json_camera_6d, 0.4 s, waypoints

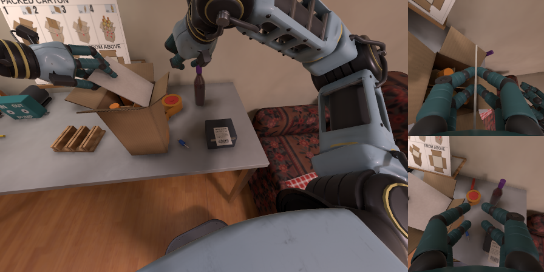R -48 -207 357, -33 -15 93, 90 -34 27, 18, tips 18 -17 131, 19 17 131, -19 17 131, -19 -17 131. L -261 -175 367, 45 -28 85, 68 -51 -53, 0, tips 19 6 130, 19 -6 130, -19 -7 131, -19 6 131. Base. Head -23 52. Camera 508, 0 -62 -79
{"right": {"position": [-0.048, -0.207, 0.357], "rotation": [-0.276, -0.930, -0.244, 0.902, -0.338, 0.269], "gripper": 0.018, "thumb": [0.018, -0.017, 0.131], "index": [0.019, 0.017, 0.131], "middle": [-0.019, 0.017, 0.131], "ring": [-0.019, -0.017, 0.131]}, "left": {"position": [-0.261, -0.175, 0.367], "rotation": [-0.585, -0.810, 0.040, 0.675, -0.514, -0.529], "gripper": 0.000, "thumb": [0.019, 0.006, 0.130], "index": [0.019, -0.006, 0.130], "middle": [-0.019, -0.007, 0.131], "ring": [-0.019, 0.006, 0.131]}, "base": [0.000, 0.000, 0.000], "head": [-0.404, 0.902]}

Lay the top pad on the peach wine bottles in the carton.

{"right": {"position": [-0.048, -0.207, 0.357], "rotation": [-0.275, -0.930, -0.245, 0.902, -0.338, 0.269], "gripper": 0.018, "thumb": [0.018, -0.017, 0.131], "index": [0.019, 0.017, 0.131], "middle": [-0.019, 0.017, 0.131], "ring": [-0.019, -0.017, 0.131]}, "left": {"position": [-0.275, -0.156, 0.388], "rotation": [-0.661, -0.740, 0.121, 0.530, -0.575, -0.623], "gripper": 0.001, "thumb": [0.019, -0.017, 0.116], "index": [0.019, 0.029, 0.102], "middle": [-0.019, 0.030, 0.101], "ring": [-0.019, -0.030, 0.102]}, "base": [0.000, 0.000, 0.000], "head": [-0.404, 0.902]}
